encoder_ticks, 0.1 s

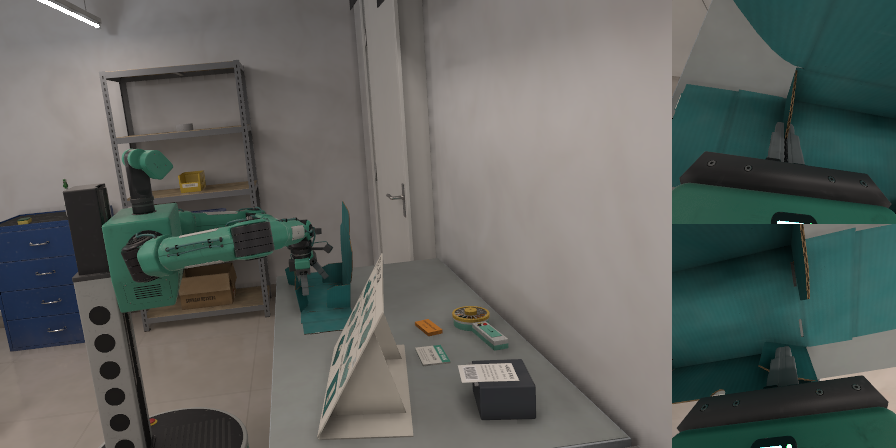R joints 104 40 -106 109 98 -79 75, 544 -162 64, 0 0 -100, -13 -99 0, 0. L joints 81 30 -87 107 49 -79 73, 648 60 41, 57 -7 -82, -12 -99 0, 2. Torso joints 487. Base. Camera 348 -1884 647, 18 96 -21, 98 -20 -9
3228,2499,838,3289,3158,1145,2898,0,2968,2384,1057,3260,2602,1149,2878,2,487,0,0,2048

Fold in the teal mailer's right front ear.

3227,2497,840,3302,3157,1148,2913,0,2963,2383,1057,3249,2612,1156,2871,0,487,0,0,2048
